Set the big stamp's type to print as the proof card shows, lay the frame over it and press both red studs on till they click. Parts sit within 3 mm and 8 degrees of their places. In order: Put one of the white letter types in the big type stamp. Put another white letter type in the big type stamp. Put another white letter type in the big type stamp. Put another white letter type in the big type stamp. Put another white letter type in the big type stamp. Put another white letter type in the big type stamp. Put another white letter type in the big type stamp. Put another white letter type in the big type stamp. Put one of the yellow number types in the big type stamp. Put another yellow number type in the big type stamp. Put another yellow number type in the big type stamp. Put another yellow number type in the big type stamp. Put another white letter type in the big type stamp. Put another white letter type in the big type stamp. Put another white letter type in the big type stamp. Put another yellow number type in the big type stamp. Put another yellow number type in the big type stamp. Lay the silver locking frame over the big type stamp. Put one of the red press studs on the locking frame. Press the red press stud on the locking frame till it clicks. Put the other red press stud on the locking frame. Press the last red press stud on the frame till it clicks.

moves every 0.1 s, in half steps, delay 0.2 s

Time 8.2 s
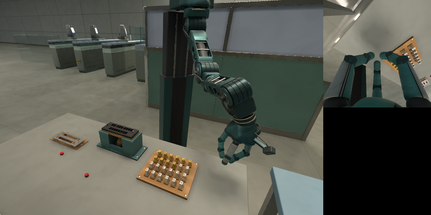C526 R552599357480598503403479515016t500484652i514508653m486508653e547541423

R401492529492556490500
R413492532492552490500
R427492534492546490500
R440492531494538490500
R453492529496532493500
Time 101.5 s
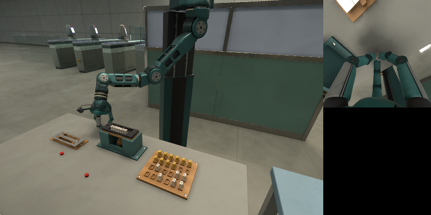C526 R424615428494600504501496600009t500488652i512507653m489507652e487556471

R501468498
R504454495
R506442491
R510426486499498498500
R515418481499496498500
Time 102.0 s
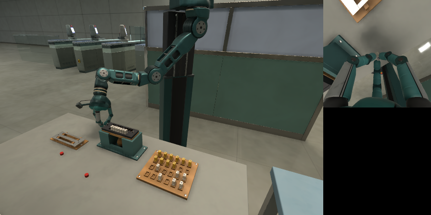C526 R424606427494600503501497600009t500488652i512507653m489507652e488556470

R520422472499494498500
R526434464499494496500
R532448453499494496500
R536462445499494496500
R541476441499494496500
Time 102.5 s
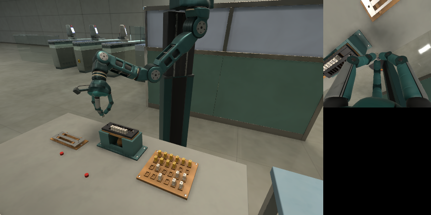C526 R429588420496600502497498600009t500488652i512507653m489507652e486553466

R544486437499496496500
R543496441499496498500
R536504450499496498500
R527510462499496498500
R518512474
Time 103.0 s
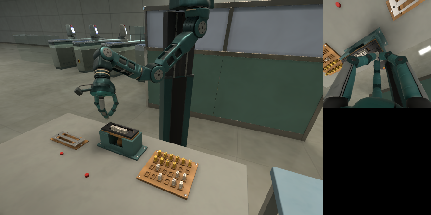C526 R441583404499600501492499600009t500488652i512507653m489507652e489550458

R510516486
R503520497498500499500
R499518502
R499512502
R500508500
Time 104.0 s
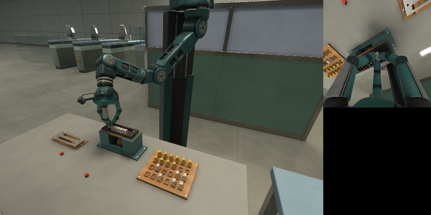C526 R444589399500600500490500600009t500488652i512507653m489507652e492552456

R500502500
R500504500
R500504500
R500506500
R500506500
R500504500
R500506500
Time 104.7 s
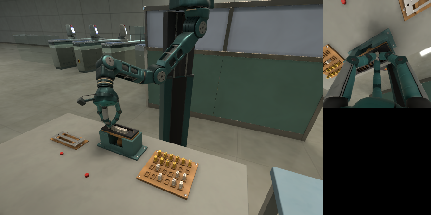C526 R444591399500600500490500600009t500488652i512507652m489506652e492552456

hold
Rt500503499i495497497m503499499
hold
hold
R501500502
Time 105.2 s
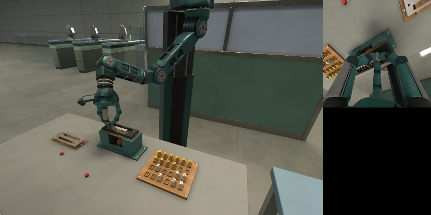C526 R444591399500600500490500600009t500488652i512507652m489507652e492552456

R501496502
R499494502
R500492500
R500494500
hold
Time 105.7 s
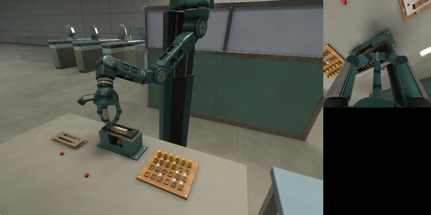C526 R444590399500600500490500600009t500488653i512507652m488507652e492552456

R500498500
hold
R500500500500498500500
R500500500500486500500
R500500500500476500500
R500498500500482500500
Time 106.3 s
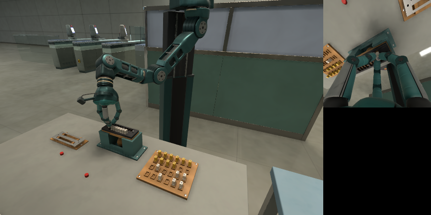C526 R444590399500600500488500599009t500488653i512507652m488507652e492551456

hold
hold
hold
R501500498502500494500
R499502498503500490500
R496502499501500488500
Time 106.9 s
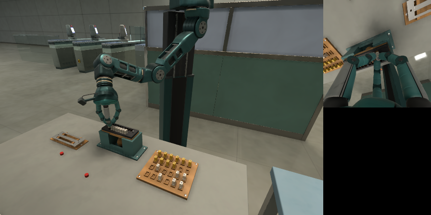C526 R444589399500600500478500598009t500488653i512507652m488507652e490549455

R498502499501500488500
R498502499
hold
R502502501
R502502501i496497498m504498498
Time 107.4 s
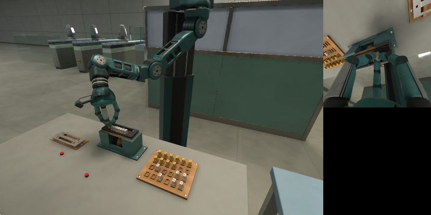C526 R444590399509600502478500598009t500488653i512507652m488507652e487545454

R500502500
R498502499
R496500499
hold
R498500499
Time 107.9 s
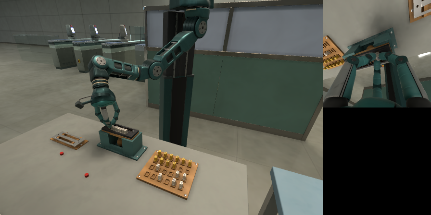C526 R444591399509600502478500598009t500488653i512507652m489507652e487545454

hold
R500502500499500504500
R504502501498500508500
R506502502499500512500
R508504502499500512500
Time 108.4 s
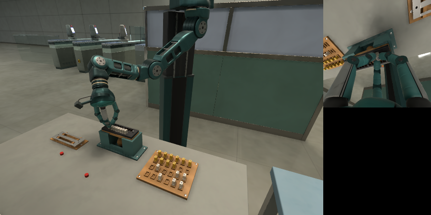C526 R443591399508600501478500598009t500488653i512507652m489507652e487545454

R506502502500500508500
hold
R502502501500500500500
hold
hold
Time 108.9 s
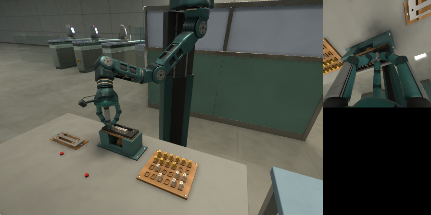C526 R444591399500600500478500598009t500488653i512507652m489507652e491550455

Rt500503499i497498499m503499499
R500500500t500501500i499499500m501500500
Rt500499500i501500500m499500500
Rt500498500m499501500
Rt500498500i502501500m498501500
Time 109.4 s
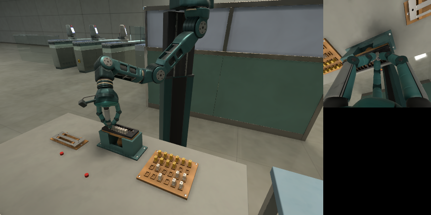C526 R444591399500600500478500598010t500488653i512507653m488507652e491550455

Rt500497500i502501500m498501500
Rt500497500i503502500m498501500
Ri501500500
Rt500498500
hold
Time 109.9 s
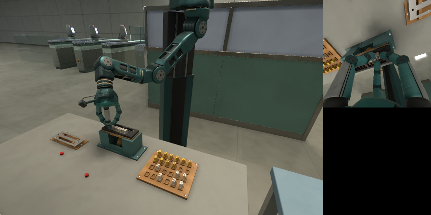C526 R444591399500600500478500598017t500484653i515509653m486508652e491550455

hold
R500494500m499500500
R500490500i501500500
R500484500
R502480501
R502486501
hold
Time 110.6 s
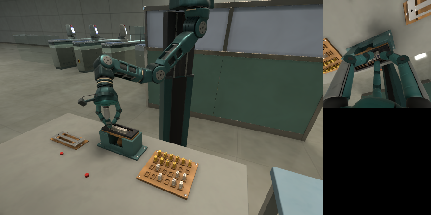C526 R444589399500600500478500598019t500482653i515509653m485509652e490549455

hold
R514500495
R530500489500502500500
R550500485501504502500
R565500480
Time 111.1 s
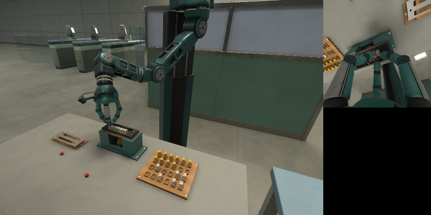C526 R446588398500600500478500598019t500482653i515509653m485509652e492551454

R582500473501504502500
R594500467501506502500
R600502467501506502500
R600504467501504502500
R596512468501504502500
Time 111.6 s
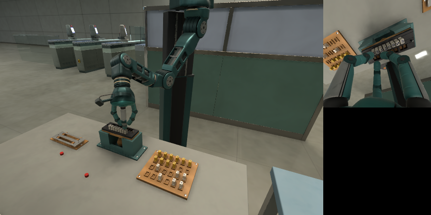C526 R464588392498600501482499598019t500482653i516509653m485509652e503558453

R593524469501506502500
R588536472501506502500
R582544473499506502500
R570546478500504500500
R557544482502502501500
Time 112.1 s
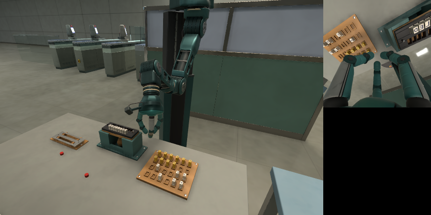C526 R493594383495600502488497599019t500482653i515509653m485509652e522566452

R541536488499502502500
R527526491499502502500
R514514495
hold
hold
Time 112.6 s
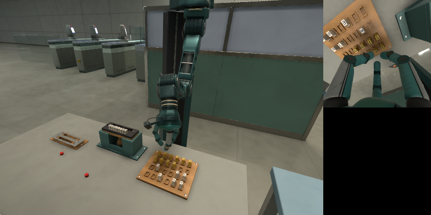C526 R505604379493600503490496599019t500482653i515509653m485509652e528569453

hold
R500510500
R500520500
R500526500
R500526500
R499524502
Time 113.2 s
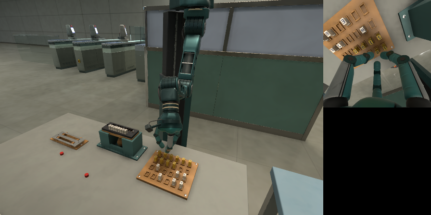C526 R505606379494600503490496599019t500482653i516509653m485509652e528569454

R499522502
R500516500
R500510500
hold
hold
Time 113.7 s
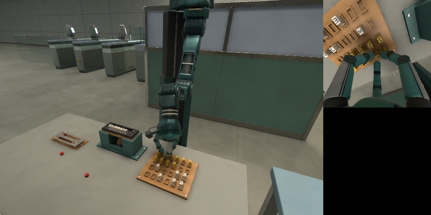C526 R505612379494600503490496599019t500482653i515509653m485509652e529570455

Rt500503500i497498500m502499500
Rt500506500i495497500m504498500
hold
Rt500506500i495497500m504497500
Rt500501499i499500499m504497500
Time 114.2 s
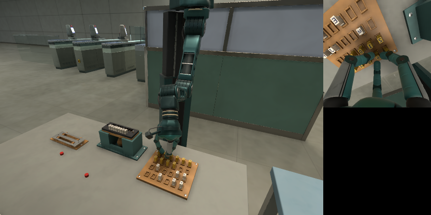C526 R505613379493600503490496599012t500486653i513507653m487508653e529570455

Rt500500499m505497500
Rt500505498i494496497m504498498
Rt500507498i493496497m503498497
Rt500506498
hold
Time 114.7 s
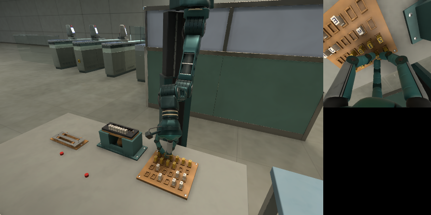C526 R505612379493600503490496599010t500487653i513507653m490506653e529570455

hold
hold
R500486500
R498470499
R491454504
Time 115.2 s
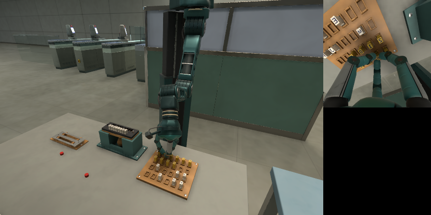C526 R505613379493600503490496599009t500488653i512507653m489506652e529570455

R478444511499500498500
R464434517
R451426522499500498500
R437430526499500496500
R425440533
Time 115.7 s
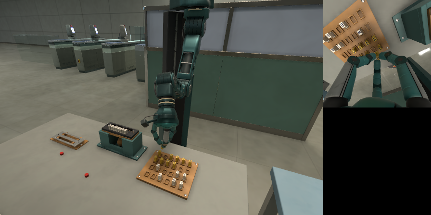C526 R500600381494600502490497599009t500488653i512507653m490506652e525568453

R417452538499500496500
R417464538499500496500
R424480535499500496500
R436494530
R450504524501500498500
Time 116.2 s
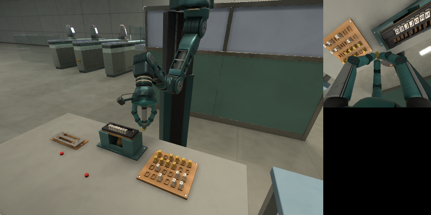C526 R478584391498600500490499600009t500488653i512507653m490506652e509562453

R465510515
R481514507
R495518503
R500518500
R500514500
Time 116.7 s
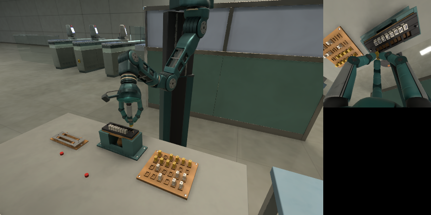C526 R468585396500600500490500599009t500488653i512507653m490506652e505561455

R500510500i494495497m503499499
R500508500
hold
hold
Ri494495497m503500499
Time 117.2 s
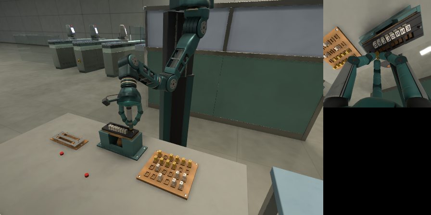C526 R468589396500600500490499600009t500488653i512507653m489506652e506562456

Ri494495497m503500499
Ri494495497m503500499
R502500501i494495497m504500499
R502502501i494495497m504500499
R502504501i494495497m504500499
R500506500i494495497m504500498
R500506500i494495497m504500498
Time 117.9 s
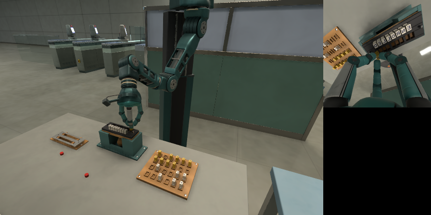C526 R468589396500600500490500600009t500488653i512507653m489506653e506562456

R500506500i494495497m504500498
R500506500i494495497m503500499
R500504500i494495497m503500499
Ri494495497m503500499
Ri494495497m504500499
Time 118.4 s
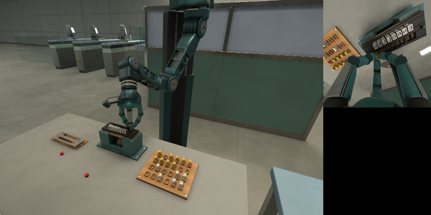C526 R468591396500600500490500600009t500488653i512507653m489506652e507563456

Ri494495497m504500499
Ri494495497m504500499
Rt500503499i495496498m503500499
Rt500501499i498499499m501500499
Rt500499500i501500500m499500500
Rt500499500i501501500m499501500
